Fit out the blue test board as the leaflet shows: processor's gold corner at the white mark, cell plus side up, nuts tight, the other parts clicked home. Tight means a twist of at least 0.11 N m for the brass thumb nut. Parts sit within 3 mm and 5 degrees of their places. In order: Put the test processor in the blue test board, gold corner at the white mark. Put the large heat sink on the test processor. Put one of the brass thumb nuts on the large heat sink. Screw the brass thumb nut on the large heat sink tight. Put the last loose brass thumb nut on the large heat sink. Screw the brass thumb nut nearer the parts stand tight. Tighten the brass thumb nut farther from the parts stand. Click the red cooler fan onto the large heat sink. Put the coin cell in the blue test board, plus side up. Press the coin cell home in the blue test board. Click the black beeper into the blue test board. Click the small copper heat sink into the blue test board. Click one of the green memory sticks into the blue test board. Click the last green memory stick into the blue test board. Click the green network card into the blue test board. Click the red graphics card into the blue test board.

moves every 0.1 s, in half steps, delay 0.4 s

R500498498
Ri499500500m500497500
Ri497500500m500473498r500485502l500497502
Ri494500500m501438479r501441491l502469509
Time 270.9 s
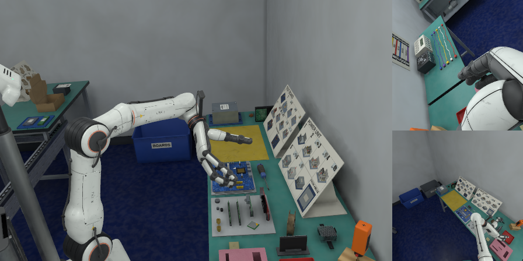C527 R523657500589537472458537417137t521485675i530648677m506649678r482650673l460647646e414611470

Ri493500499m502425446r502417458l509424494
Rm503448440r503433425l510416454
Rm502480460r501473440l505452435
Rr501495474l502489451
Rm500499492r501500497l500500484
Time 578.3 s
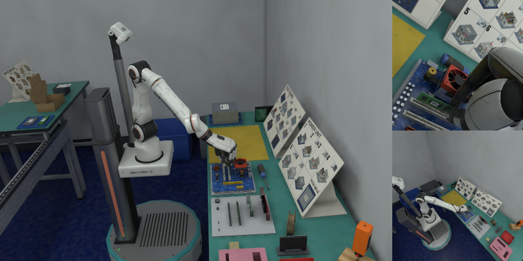C527 R520744629509600499599491491000t521557676i523576677m509564589r486561579l469560572e415634689

R498508500
R498506500
R500504500
R500506500
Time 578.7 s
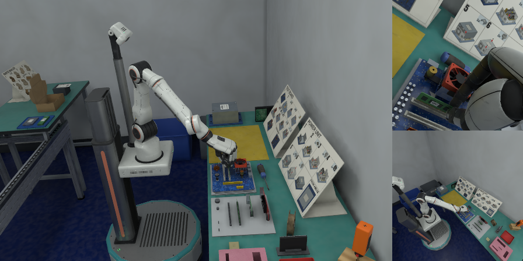C527 R520746629509600500599491489000t521557676i523576677m509564589r486561579l469560572e416634689

R500508502
R500498502t502509497
hold
hold
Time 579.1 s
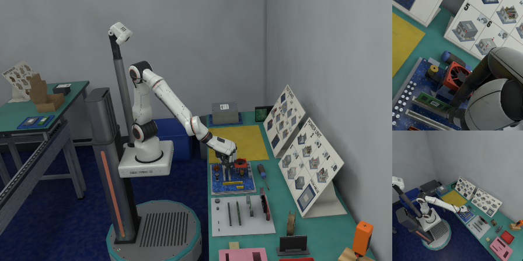C527 R520747629509600500599491488000t521557676i523575677m509564589r486561579l469560572e416634688

hold
hold
hold
hold
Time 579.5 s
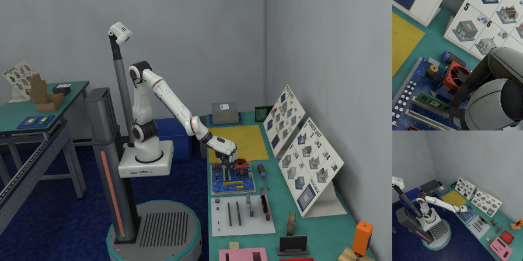C527 R520747629509600500599491488000t522557676i523575677m509564589r486561579l469560572e416634688

R500500502500502500500
R500502502
hold
R500504502
R500506502
R500500500500500500500
R500498502
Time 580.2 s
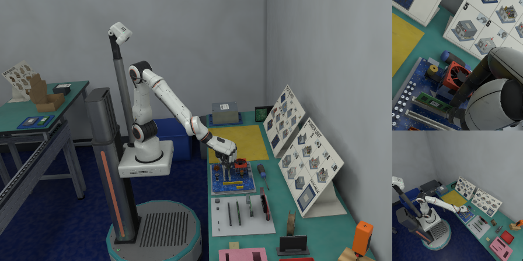C527 R520747629509600500599491488000t522557676i523575677m509564589r486561579l469560572e416634688

hold
hold
hold
hold
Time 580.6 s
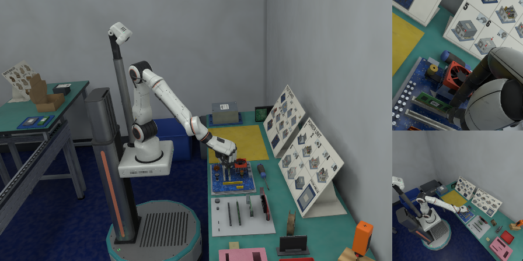C527 R520747629510600500599491488000t522557676i523575677m509564589r486561579l469560572e416634688

hold
Rt503519493i503484494m500500501r500500501l501499501
R498500502501500496500t505529487i505474488
R498502502501500494500t504529487i505473488l501500500
R498504502i505473487m500500499r499500499
R498508502t505528488
R499512504
R499514504r500501499
